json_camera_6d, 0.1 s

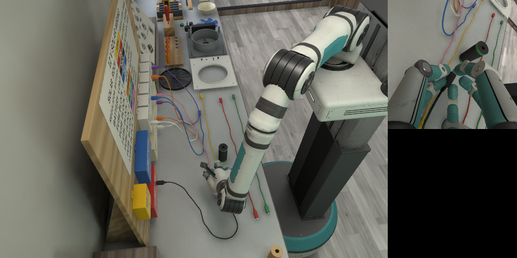R 90 168 1102, -9 -20 98, 98 15 12, 24, tips 0 -19 147, 18 -6 147, 11 15 147, -12 18 147, -17 -7 146. Base. Camera 1059, -5 -65 -76
{"arm": {"position": [0.090, 0.168, 1.102], "rotation": [0.173, -0.968, -0.180, 0.981, 0.152, 0.124], "gripper": 0.024, "thumb": [0.000, -0.019, 0.147], "index": [0.018, -0.006, 0.147], "middle": [0.011, 0.015, 0.147], "ring": [-0.012, 0.018, 0.147], "little": [-0.017, -0.007, 0.146]}, "base": [0.000, 0.000, 0.000]}

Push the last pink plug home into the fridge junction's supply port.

{"arm": {"position": [0.090, 0.168, 1.102], "rotation": [0.173, -0.968, -0.180, 0.981, 0.152, 0.124], "gripper": 0.021, "thumb": [0.000, -0.019, 0.147], "index": [0.018, -0.006, 0.147], "middle": [0.011, 0.016, 0.146], "ring": [-0.015, 0.009, 0.145], "little": [-0.012, 0.001, 0.143]}, "base": [0.000, 0.000, 0.000]}
